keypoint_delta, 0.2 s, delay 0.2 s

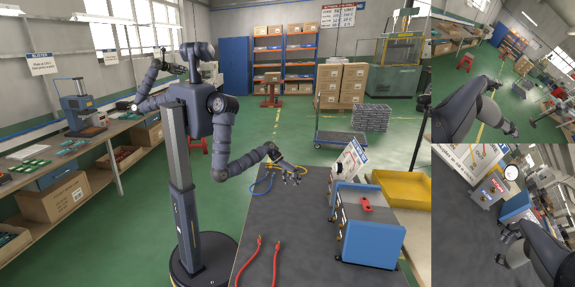R 357 718 1113, 0 97 -25, 93 -9 -36, 29, tips 15 25 124, 23 69 125, 6 68 125, -10 40 66, -21 39 59. L -221 155 1770, 94 31 18, 20 -4 -98, 96, tips 15 12 123, 21 -106 124, 4 -106 125, -13 -107 122, -28 -104 102. Base. Camera 867, -2 38 92, 100 6 0

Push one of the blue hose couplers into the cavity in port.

R484478618513505561512510557t500500500i500501501m500500500r500500499l500500500 L500500500 B500500500
